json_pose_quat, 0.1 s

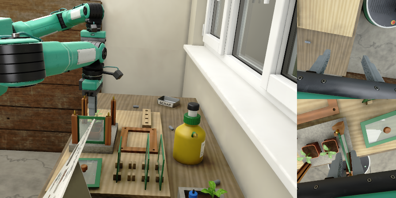R 513 -99 174, 0 0 -100, -7 -100 0, 20. L 451 317 282, 0 0 -100, -100 1 0, 70. Base. Camera 668 -1088 567, 4 95 -32, 100 -2 6
{"right": {"position": [0.513, -0.099, 0.174], "rotation": [0.000, -0.999, 0.036, 0.000], "gripper": 0.020}, "left": {"position": [0.451, 0.317, 0.282], "rotation": [0.001, -0.705, 0.710, 0.000], "gripper": 0.070}, "base": [0.000, 0.000, 0.000]}

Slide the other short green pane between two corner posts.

{"right": {"position": [0.529, -0.120, 0.193], "rotation": [0.000, -0.987, 0.158, 0.000], "gripper": 0.050}, "left": {"position": [0.451, 0.316, 0.282]}}
